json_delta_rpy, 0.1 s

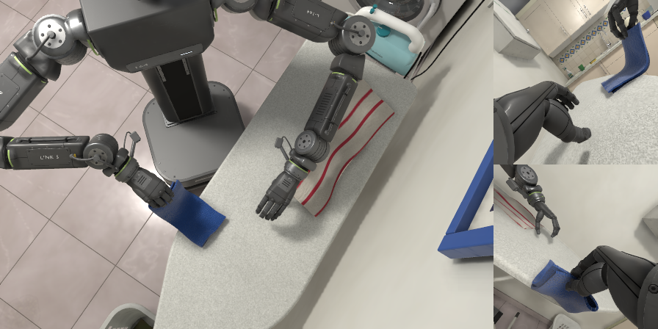R 441 -97 984, 31 24 -92, 74 55 39, 1, tips 12 29 105, 17 43 106, 3 42 107, -11 40 103, -23 40 92. L 532 133 930, 26 -46 -85, -55 65 -53, 46, tips 13 -10 104, 18 -68 105, 3 -68 105, -10 -69 102, -23 -71 92. Camera 693 37 2003, -25 8 -96, 31 95 -1

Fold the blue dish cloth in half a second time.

{"right": {"position": {"x": 6.0, "y": 3.5, "z": 1.2}, "rotation": {"roll": -2.4, "pitch": 3.3, "yaw": 0.1}, "grip": 0.00}, "left": {"grip": 0.56}}
